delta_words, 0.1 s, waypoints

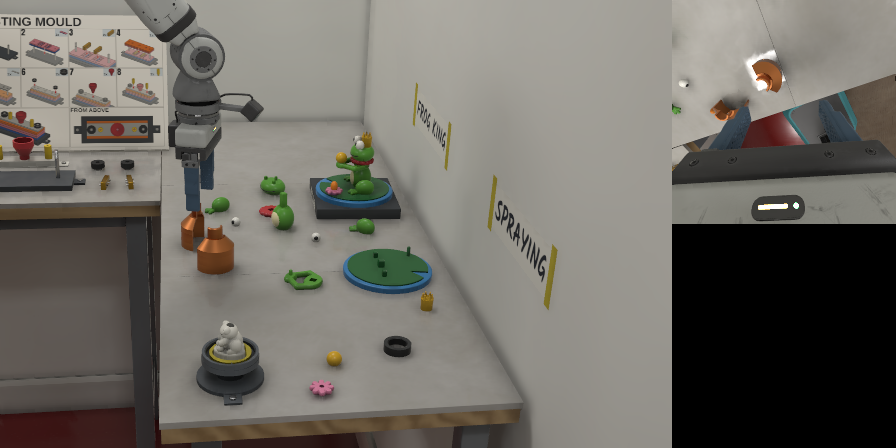R -190 585 1419, 1 100 0, -11 0 -99, 82. Camera 732, 2 41 91, 100 -4 0

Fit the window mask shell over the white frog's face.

R left 27 down 29 away 103 tipaway 0
